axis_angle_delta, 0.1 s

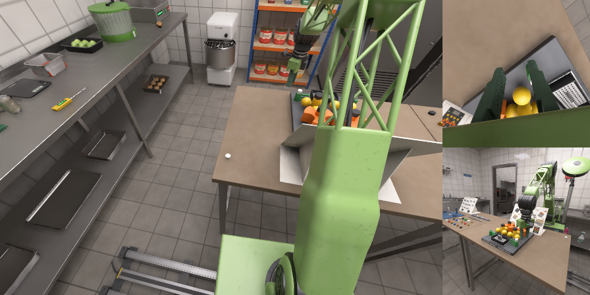R 903 -33 115, -1 0 -100, 86 -50 0, 36. Base. Camera 16 205 622, 64 9 -77, 13 -99 0

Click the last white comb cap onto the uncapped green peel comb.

position: 0.0 0.0 0.0; rotation: -0.99 -0.13 -0.06 0.1
base: 0.0 0.0 5.2
